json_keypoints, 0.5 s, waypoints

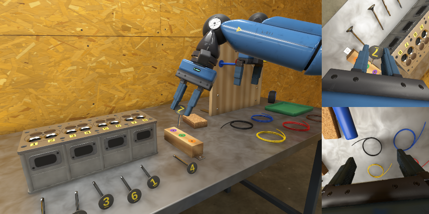R 519 61 1031, 7 6 -100, -5 -100 -7, 94. L 415 466 1011, 10 44 -89, 77 53 35, 31. Camera 5 764 1159, 84 -48 -27, -50 -86 -3
{"right": {"points": [510.2, 53.8, 1150.4, 521.5, 118.2, 1034.8, 516.1, 4.6, 1027.2]}, "left": {"points": [402.4, 413.6, 1118.4, 434.5, 479.8, 1020.3, 395.4, 453.2, 1002.5]}}

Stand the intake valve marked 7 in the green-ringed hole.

{"right": {"points": [510.2, 53.5, 1150.5, 521.5, 118.0, 1034.9, 516.1, 4.3, 1027.2]}, "left": {"points": [455.8, 339.9, 1104.5, 488.8, 423.4, 1022.2, 447.7, 420.8, 1013.8]}}
